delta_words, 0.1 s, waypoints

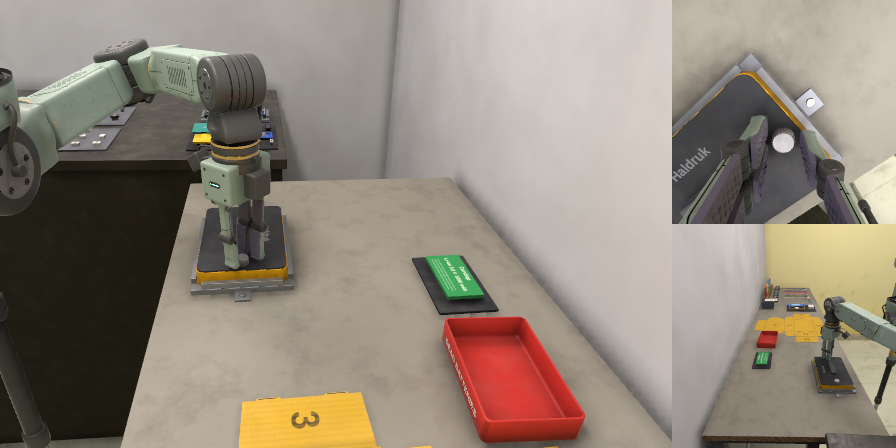R -127 399 652, 0 100 0, -55 0 -84, 28. Base. Camera 459, 2 47 88, 100 -3 0

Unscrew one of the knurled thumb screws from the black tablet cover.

R up 1 close 19 B500500500
